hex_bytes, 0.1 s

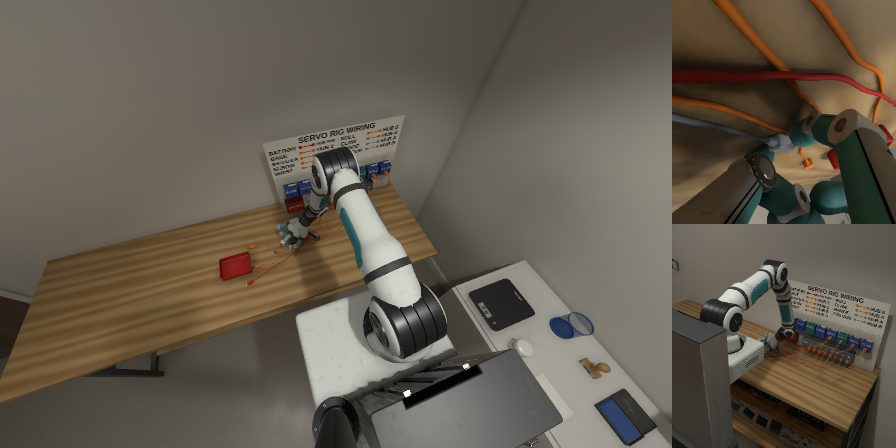R -231 932 537, -62 75 -23, -71 -66 -26, 36, tips 0 28 100, 18 -4 144, 16 20 108, -15 18 106, -16 -4 148. Camera 949, 0 83 56, 100 0 0

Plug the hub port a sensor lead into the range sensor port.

800800800800800800C5F80080080080080080080080080080080080080A7F87F1
